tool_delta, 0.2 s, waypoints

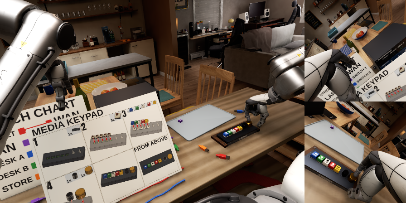R 376 458 646, -1 100 1, -38 -1 93, 19, tips 14 25 134, 16 75 135, 7 47 80, -11 44 71. L -277 183 475, 0 100 0, 35 0 -94, 104, tips 9 10 133, 25 -112 135, 7 -113 135, -11 -113 131. Base. Camera 516, -5 43 90, 99 13 0

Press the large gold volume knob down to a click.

R499498514501500500501t501499500i500501501m500500500r500500499 L500500500 B500500500
